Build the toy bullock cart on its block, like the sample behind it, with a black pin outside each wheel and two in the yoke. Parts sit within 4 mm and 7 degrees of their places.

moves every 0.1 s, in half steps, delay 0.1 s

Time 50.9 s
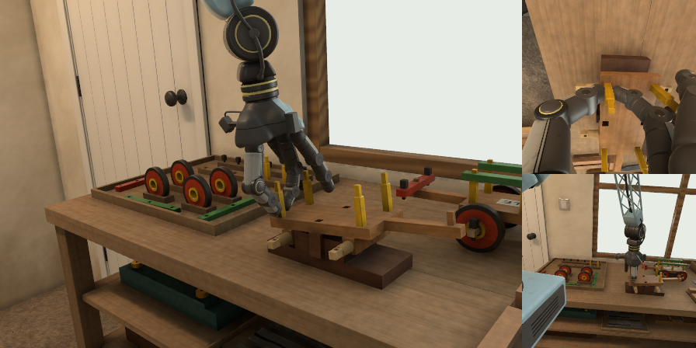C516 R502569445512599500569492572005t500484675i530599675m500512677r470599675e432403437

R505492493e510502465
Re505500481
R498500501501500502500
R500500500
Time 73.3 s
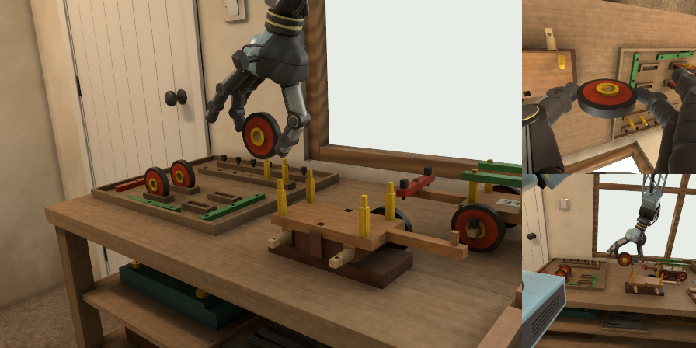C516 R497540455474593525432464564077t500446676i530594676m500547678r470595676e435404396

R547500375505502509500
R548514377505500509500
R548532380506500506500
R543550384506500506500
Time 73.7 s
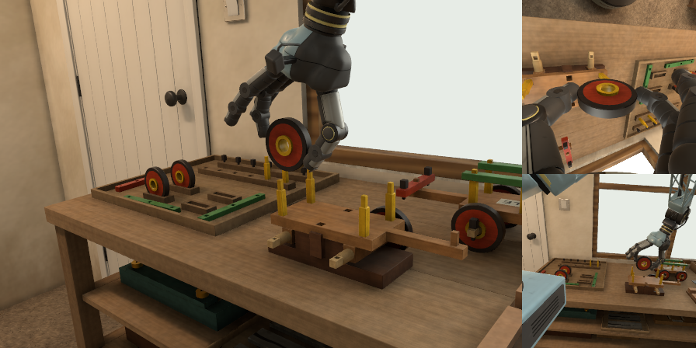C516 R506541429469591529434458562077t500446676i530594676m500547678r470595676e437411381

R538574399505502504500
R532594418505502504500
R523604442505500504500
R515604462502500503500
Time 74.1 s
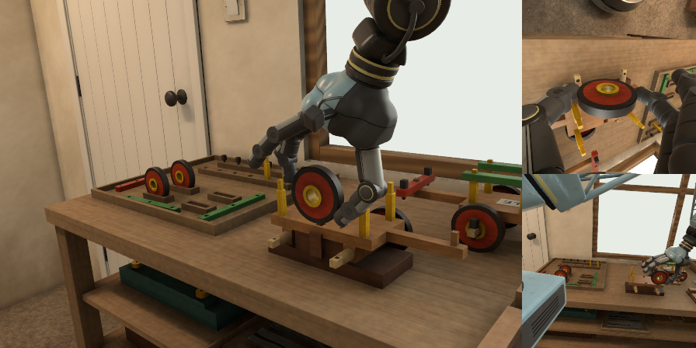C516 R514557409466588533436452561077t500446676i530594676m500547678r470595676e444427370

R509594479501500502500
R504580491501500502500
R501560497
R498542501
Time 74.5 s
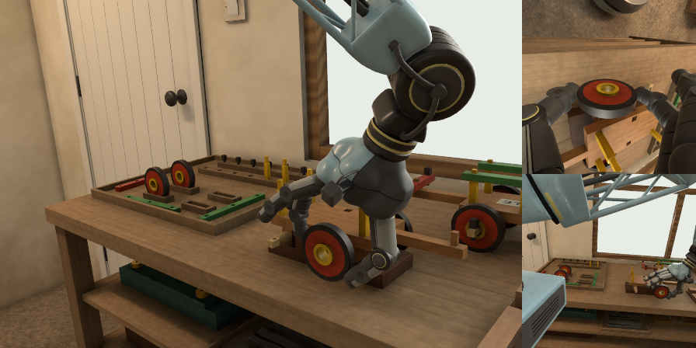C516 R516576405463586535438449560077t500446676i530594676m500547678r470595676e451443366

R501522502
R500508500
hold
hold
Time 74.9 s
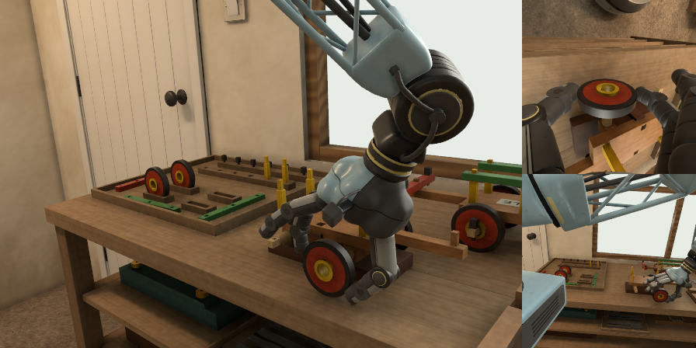C516 R516580405464587535437450560077t500446676i530594676m500547678r470595676e452448366

hold
R501502506
R503506514
R507504517
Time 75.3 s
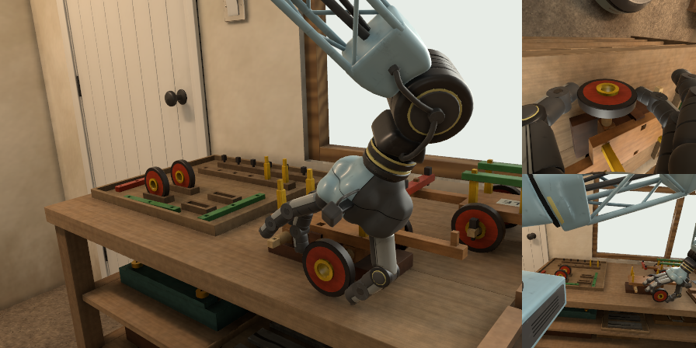C516 R516581406464587534437450560077t500446676i530594676m500547678r470595676e452447366

R510500515
R516498516
R519500522
R520500523
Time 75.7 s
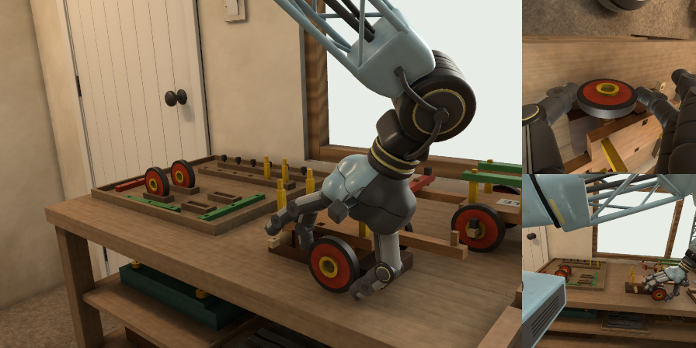C516 R519581409464587534437450560077t500446676i530594676m500547678r470595676e454449368

R519500522
R520500519501502497500
R517500518
hold
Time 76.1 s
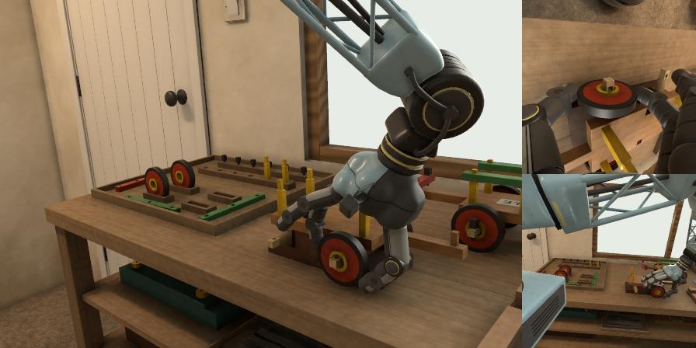C516 R523581413465587535437450560077t500447676i530594676m500547678r470595676e456452371

hold
R500500500
hold
Rt500515499m500478497
Rt500505500m500492500
Rt500499500m500501500
hold
Rt500499500
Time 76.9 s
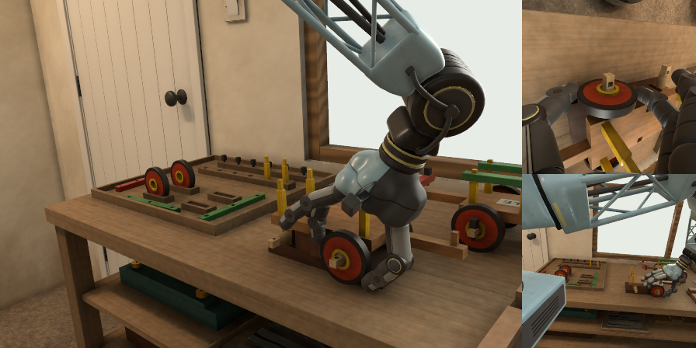C516 R523581414465587535437451560081t500445676i530594676m500549678r470595676e456452372

Rt500499500m500500499
Rt500497501m500502500
hold
hold
Rt500495500i500513494m500504500r500512494
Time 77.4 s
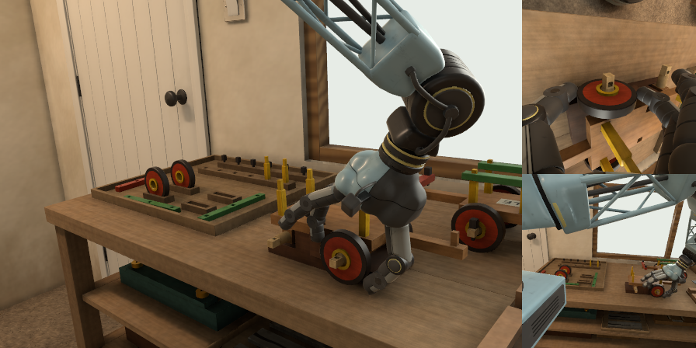C516 R523581414465587535437450560085t500442677i530594676m500551678r470595676e456452372

Rm500503500
R502496499t500495500
R508482493i500503498
R515466485t500496499i500502498m500501500r500503498
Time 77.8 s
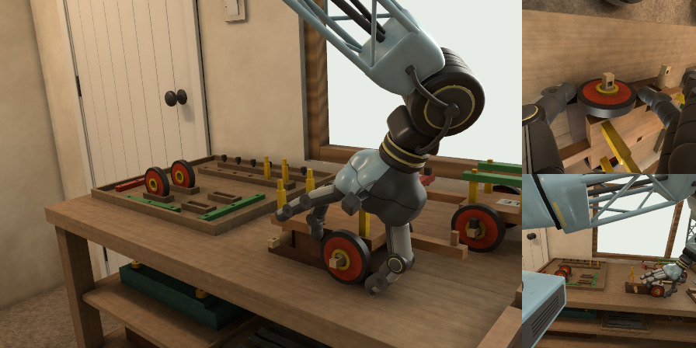C516 R524580414465587535437451560092t500439677i530606671m500553678r470606670e456452372

R521450479t500496499i500509493m500505500r500510493
R522442478499500503500t500495499i500518487m500506500r500518487
R520430487493510504500t500499499i500516488
R512422498487522505500t500504500
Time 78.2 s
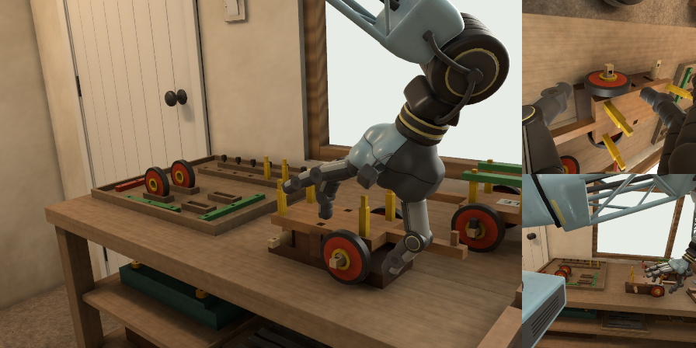C516 R528570410464587535438450561101t500433676i530620661m500558678r470620661e455449372

R494418526482532505500t500505500
R474426556479540507500i500503497
R455440587474548507500
R442452605473554508500
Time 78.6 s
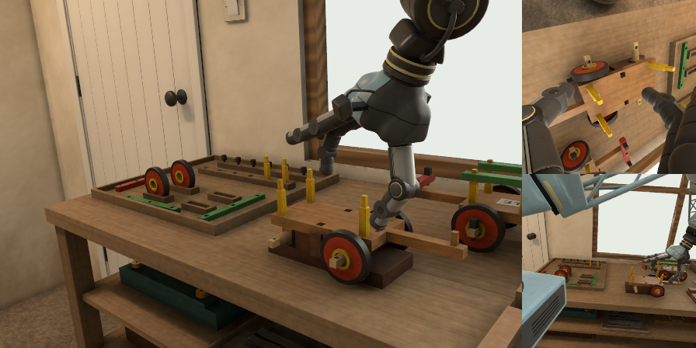C516 R526554417469590531459458581099t500437676i530621660m500559678r470625657e451434378

R435466609473556508500
R436478607472558507500i500504496
R436486604473560506500
R436488602475560505500
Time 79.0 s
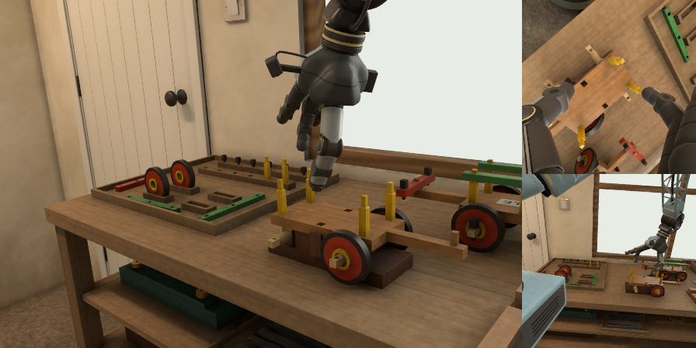C516 R513548439476594524498475597098t500438676i530622660m500559678r470625657e443413396

R437492597479560503500i500503497
R441494595480558502500
R444498588480556502500
R447500586481554499500
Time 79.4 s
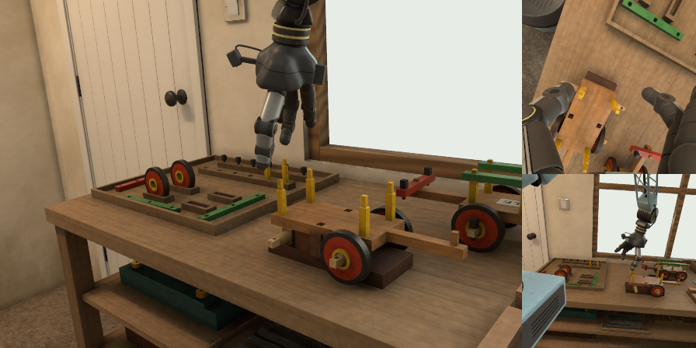C516 R500547460484597517540491591098t500438676i530621660m500559678r470625657e434401416

R447502582483554498500i500503497
R448502579485552497500
R450504576486550496500
R452506575486548496500i500503497
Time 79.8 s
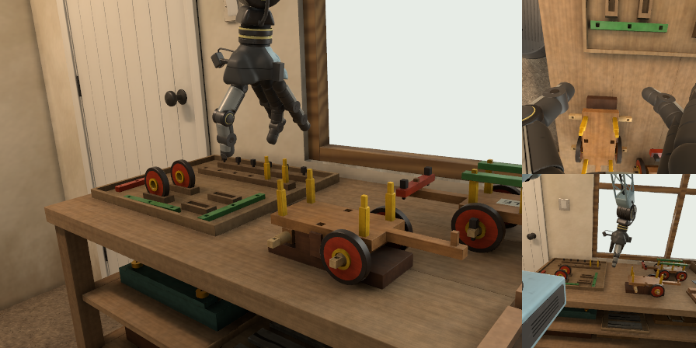C516 R489547476490599511572500569098t500438676i530620661m500559678r470625657e425396435

R452506575488548495500
R453506572490548494500
R456506570490546494500i500503497
R456508565491544496500
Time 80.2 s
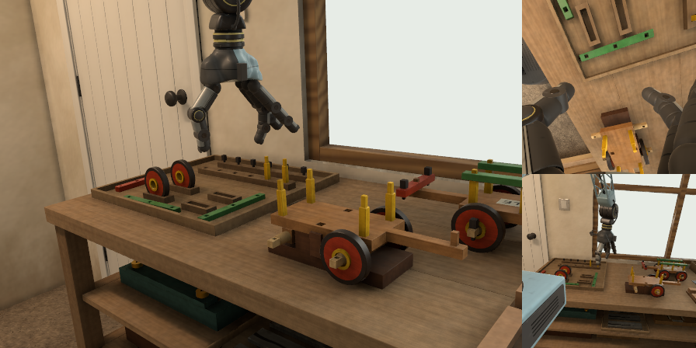C516 R480549491497600505592501540098t500438676i530619662m500559678r470625657e415393452

R456510570492544493500i500503497e459502562
R453510572493546492500i500507494e465504552
R451510573493546492500e465506552
R453514572493544492500i500508493e459510562
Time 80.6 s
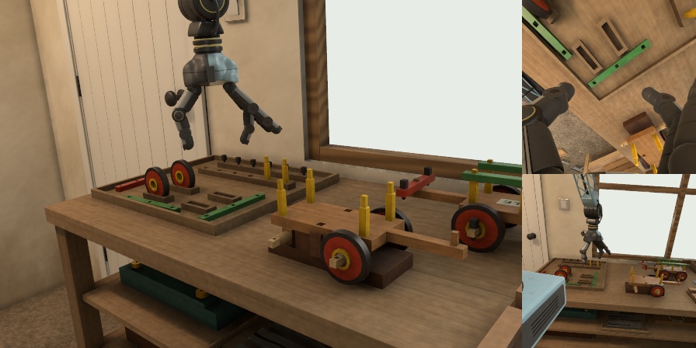C516 R471551506502600499600498507098t500438676i530620661m500559678r470625657e407394465

R455516571495542491500i500503497e450514571
R455516571494542490500e443518575
R453516572496542489500e438522578
R451520573496544489500
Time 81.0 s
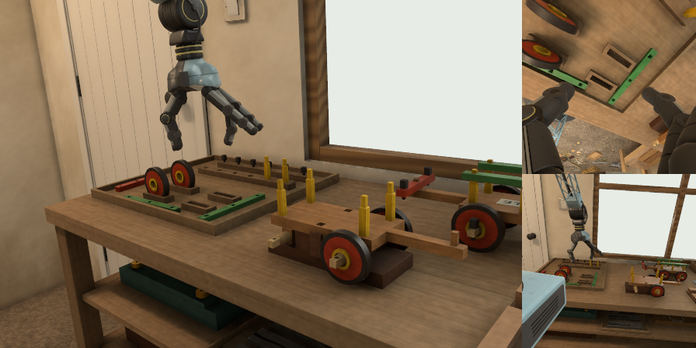C516 R461554521507600494597492476098t500438676i530624657m500559678r470625657e397397479

R449522574496544489500
R448530579498544488500
R447536582499542487500
R455540571500538488500
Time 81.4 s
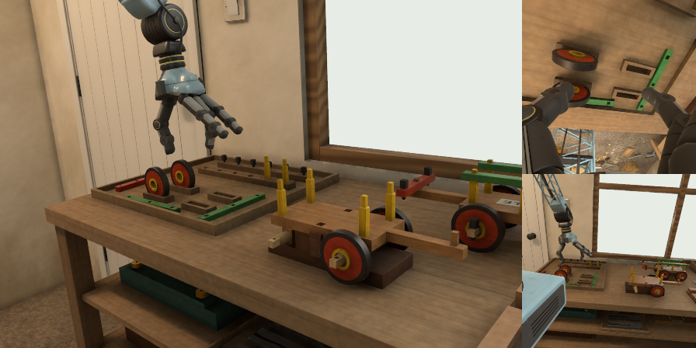C516 R451559537512599489583484447098t500438676i530625657m500559678r470625657e383403496

R466540553500528491500
R480538530500516496500
R491532512
R497520502
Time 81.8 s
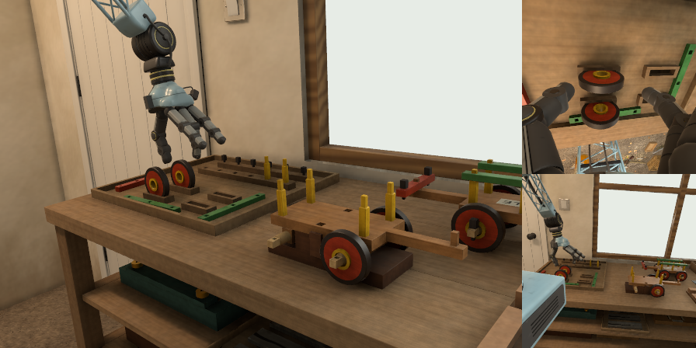C516 R444567546515598486571479433098t500438676i530625657m500559678r470625657e373413509

R500506500
hold
hold
R502514499
R502526499
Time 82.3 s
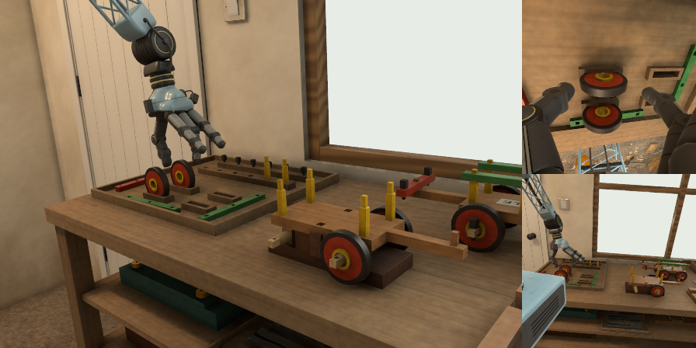C516 R444569547515598486572479434098t500438676i530625657m500559678r470625657e373415510

R502538499
R502538499502500499500
R501532497
R500524500
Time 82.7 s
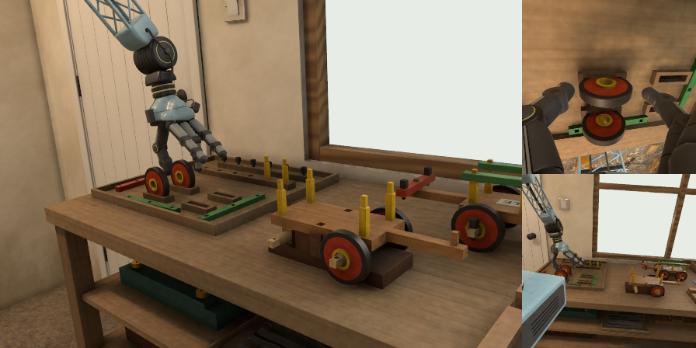C516 R445576547515598486572479434098t500438676i530625657m500559678r470625657e375419512

R500512500
hold
hold
Rt500502500m500498500
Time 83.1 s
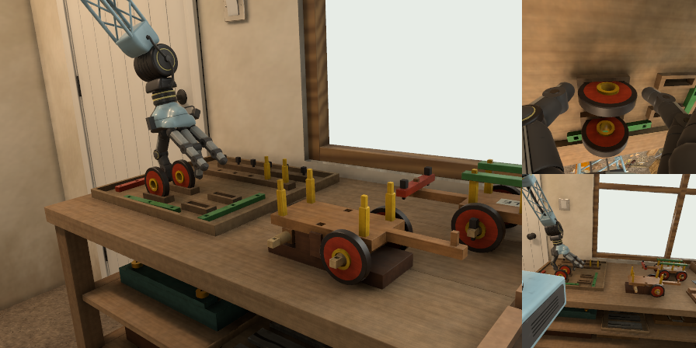C516 R445579547516598487572479433098t500438676i530625657m500559678r470625657e376421514

Rt500505500m500495500
Rm500495500
Rt500504500m500495500
Rm500495500
Rt500502500m500495500
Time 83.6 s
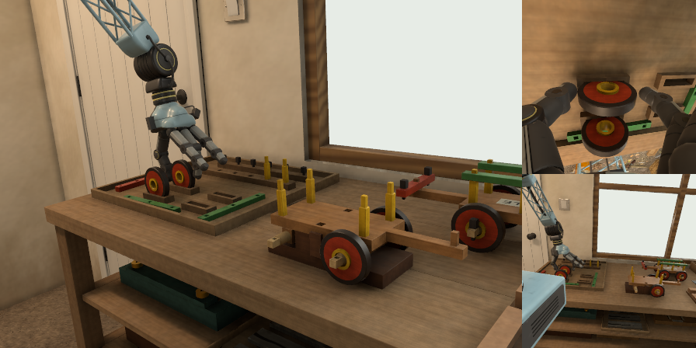C516 R445579546516598487572479433089t500442676i530625657m500554678r470625657e376421514

Rt500503500m500495500
Rt500503500m500495500
Rt500505500m500495500
Rt500503500
Rt500509500i500495504m500486499r500497503
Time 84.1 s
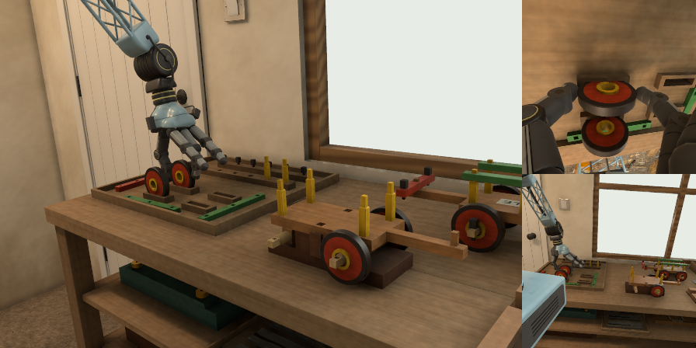C516 R445579547516598487572479433081t500445676i530625657m500549678r470625657e376421514

Rt500516499i500493506m500475496r500493506
Rt500519498i500493506m500472495r500491508
Rt500520498i500492506m500471494r500492506
Rt500520498i500492506r500492506
Ri500492506r500493505
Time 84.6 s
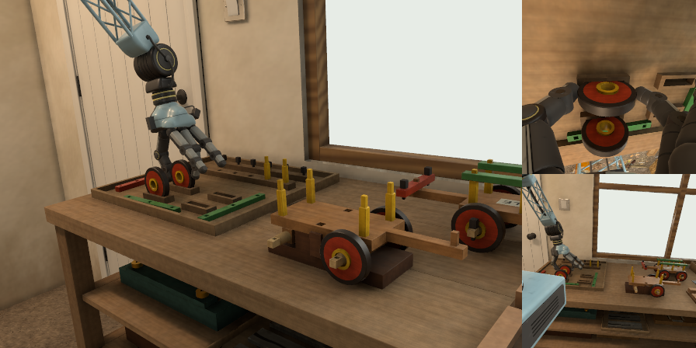C516 R445579547516598487572479433078t500446676i530617663m500547678r470616665e376421514

Ri500492505
R500496500i500492505
R500482500i500492505r500501499
R500466500i500492505
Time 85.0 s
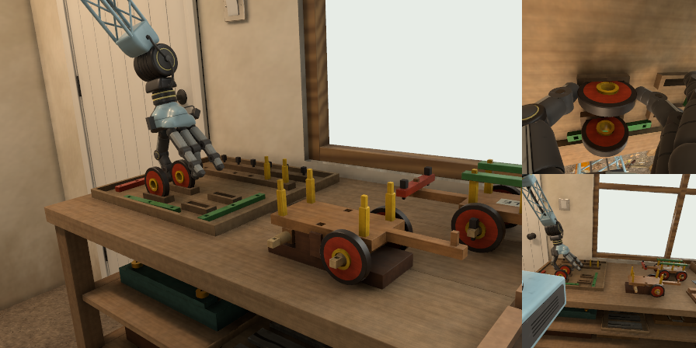C516 R445579547516598487572479433077t500446676i530607670m500547678r470606671e376421514

R500450500
R503444496
R516448487499500498500
R532454471496500497500
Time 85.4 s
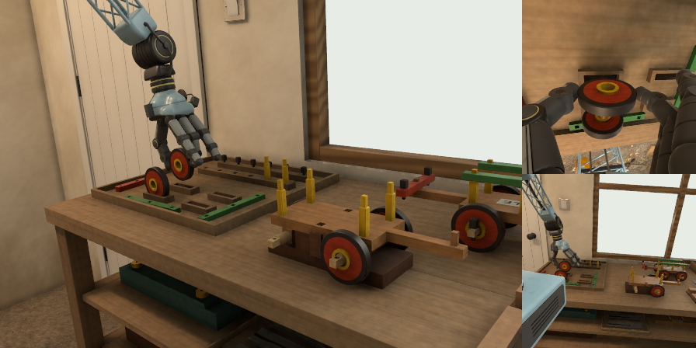C516 R445570546516598487572480433077t500446676i530599675m500547678r470603674e373415510

R555462451495500496500
R575470433495500496500
R588476419494500494500
R592480415492502493500
